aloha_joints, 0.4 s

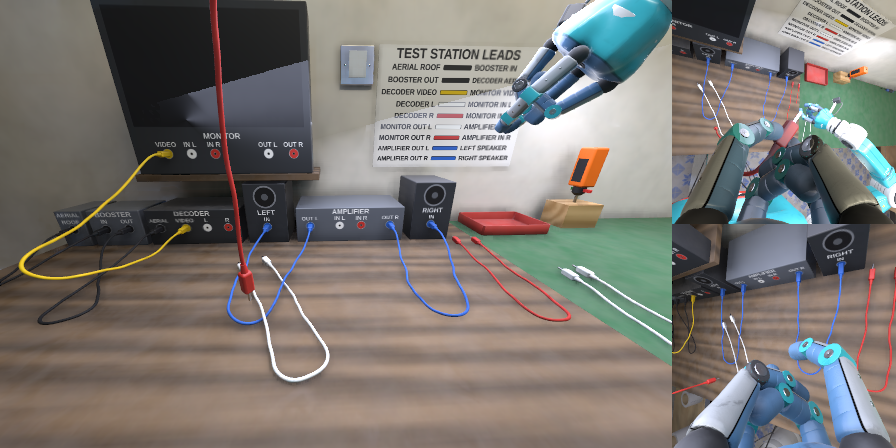R joints 89 84 -74 119 -83 48 14, 493 -227 1083, 48 45 -76, -55 -52 -66, 0, tips 0 18 96, 15 0 123, 0 -16 69, -15 0 123. L joints 137 46 -56 75 -74 100 41, 383 46 1447, 55 -34 -76, 65 -40 65, 0, tips 0 -17 96, 10 0 122, 0 17 68, -10 0 122. Torso joints 428. Base. Head 0 20. Camera 170 0 1061, 94 0 -35, 0 -100 0
[2.385, 0.808, -0.985, 1.315, -1.287, 1.737, 0.720, 0.00, 0.000, -0.017, 0.096, 0.010, 0.000, 0.122, 0.000, 0.017, 0.068, -0.010, 0.000, 0.122, 1.548, 1.469, -1.293, 2.074, -1.453, 0.841, 0.243, 0.00, 0.000, 0.018, 0.096, 0.015, 0.000, 0.123, 0.000, -0.016, 0.069, -0.015, 0.000, 0.123, 0.428, 0.000, 0.000, 0.000, 0.002, 0.352]

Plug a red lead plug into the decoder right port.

[2.385, 0.807, -0.985, 1.314, -1.287, 1.737, 0.720, 0.00, 0.000, -0.023, 0.085, -0.007, 0.000, 0.112, 0.000, 0.017, 0.078, 0.008, 0.000, 0.112, 1.548, 1.469, -1.293, 2.074, -1.452, 0.841, 0.243, 0.00, 0.000, 0.024, 0.085, 0.015, 0.000, 0.123, 0.000, -0.017, 0.078, -0.015, 0.000, 0.123, 0.428, 0.000, 0.000, 0.000, 0.001, 0.352]
